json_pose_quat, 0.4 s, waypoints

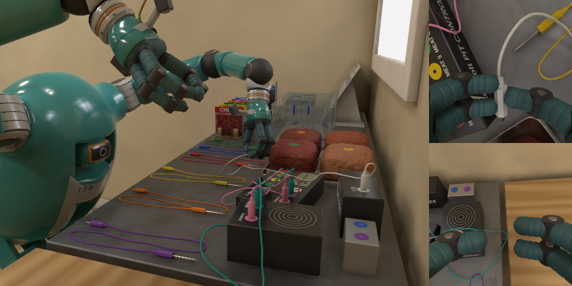R 611 -340 277, 76 1 -65, 1 -100 -1, 22, tips 0 -20 130, 12 19 131, -12 19 131. L 592 64 71, 7 -41 -91, -69 64 -34, 3, tips 0 11 129, 12 -9 130, -12 -9 130. Base. Camera 803 -780 346, -34 90 -26, 94 35 -1
{"right": {"position": [0.611, -0.340, 0.277], "rotation": [0.004, -0.909, -0.001, -0.416], "gripper": 0.022, "thumb": [0.000, -0.020, 0.130], "index": [0.012, 0.019, 0.131], "middle": [-0.012, 0.019, 0.131]}, "left": {"position": [0.592, 0.064, 0.071], "rotation": [0.049, 0.373, -0.903, 0.208], "gripper": 0.003, "thumb": [0.000, 0.011, 0.129], "index": [0.012, -0.009, 0.130], "middle": [-0.012, -0.009, 0.130]}, "base": [0.000, 0.000, 0.000]}

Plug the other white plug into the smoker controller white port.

{"right": {"position": [0.611, -0.340, 0.276]}, "left": {"position": [0.621, 0.037, 0.092], "rotation": [0.115, 0.489, -0.788, 0.356], "gripper": 0.000, "thumb": [0.000, -0.007, 0.114], "index": [0.012, 0.007, 0.120], "middle": [-0.012, 0.008, 0.120]}}
